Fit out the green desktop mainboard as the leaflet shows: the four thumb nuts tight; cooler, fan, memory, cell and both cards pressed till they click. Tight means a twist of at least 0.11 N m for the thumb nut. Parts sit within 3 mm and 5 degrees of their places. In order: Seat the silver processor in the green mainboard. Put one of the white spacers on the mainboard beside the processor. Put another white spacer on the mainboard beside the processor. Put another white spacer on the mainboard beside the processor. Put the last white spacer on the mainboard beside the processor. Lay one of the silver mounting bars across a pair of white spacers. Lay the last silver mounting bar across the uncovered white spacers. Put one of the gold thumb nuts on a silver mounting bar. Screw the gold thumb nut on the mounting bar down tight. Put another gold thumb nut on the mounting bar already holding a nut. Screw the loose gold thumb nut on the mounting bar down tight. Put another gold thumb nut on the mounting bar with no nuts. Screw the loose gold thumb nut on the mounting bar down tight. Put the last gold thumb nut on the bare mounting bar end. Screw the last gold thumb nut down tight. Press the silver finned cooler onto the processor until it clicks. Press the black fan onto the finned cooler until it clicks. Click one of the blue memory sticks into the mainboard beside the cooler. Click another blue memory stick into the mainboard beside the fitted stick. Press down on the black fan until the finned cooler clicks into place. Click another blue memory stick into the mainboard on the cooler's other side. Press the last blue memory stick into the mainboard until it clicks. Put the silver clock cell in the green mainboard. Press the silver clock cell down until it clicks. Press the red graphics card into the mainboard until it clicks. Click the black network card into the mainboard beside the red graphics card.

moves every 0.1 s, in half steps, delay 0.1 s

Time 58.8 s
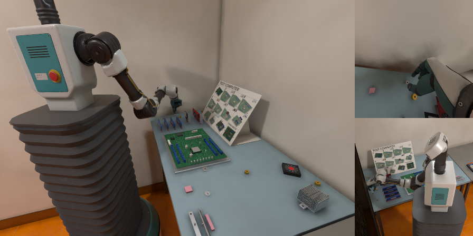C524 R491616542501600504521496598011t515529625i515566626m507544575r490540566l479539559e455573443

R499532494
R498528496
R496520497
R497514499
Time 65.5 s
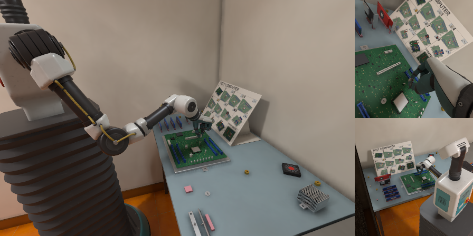C524 R525606426503600503575496566001t516535624i516557625m507545563r490543556l478542551e438573370

R494516501
hold
hold
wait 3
R498496501500498500500
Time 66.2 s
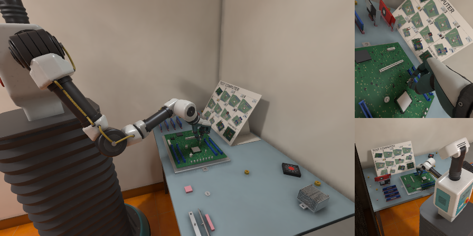C524 R524609425503600503575496566001t516535624i516557625m507545563r490543556l478542551e436574369

hold
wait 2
R498500501
R498504501
R498506501
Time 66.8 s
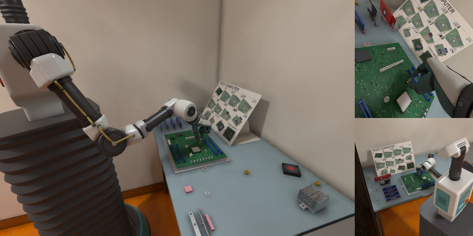C524 R524610425503600503574496567001t516535624i516557625m507545563r490543556l478542551e436574369

R498508501
R498508501
R498508501
R498508501
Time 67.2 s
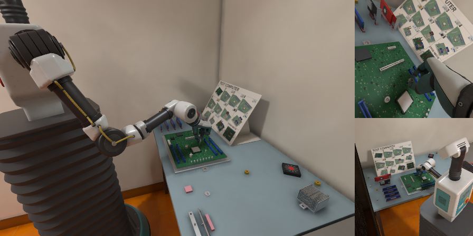C524 R524612425503600503574496567001t516535624i516557625m507545563r490543556l478542551e436574369

R496508500
R496508500t500509497i501489496
R498508501
R498508501
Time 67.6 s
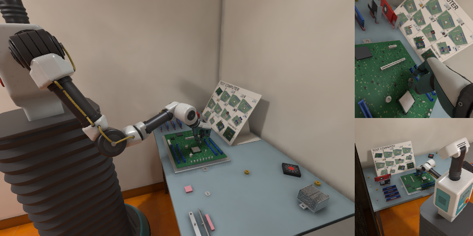C524 R524614425503600503574496567001t516535624i516557625m507545563r490543556l478542551e435574370

R498506501
R497506499
R498508501
R498508501
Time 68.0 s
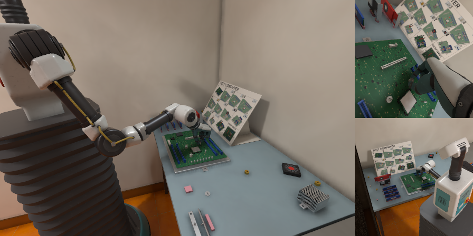C524 R524616425503600503574496567002t515535624i516557625m507545563r490543556l478542551e435575370

R498508501
R498504501
hold
hold
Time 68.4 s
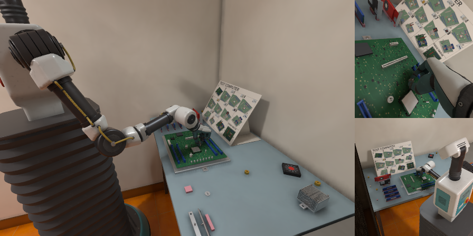C524 R524618426503600503574496567002t515535624i516557625m507545563r490543556l478542551e435575370

Rt501507498i501492497
Rt500502499i500497499
Rt500499500i500501500
Rt500497500i500503500
Rt500496500i499504500
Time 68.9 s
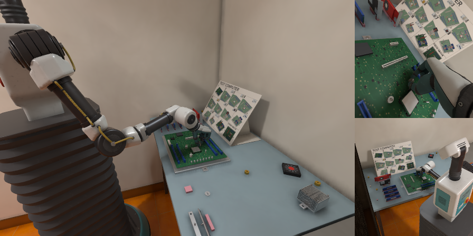C524 R524618426503600503574496567003t515534624i516558625m507545563r490543556l478542551e435575370

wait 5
Rt500498501
hold
R497494499
R497480499
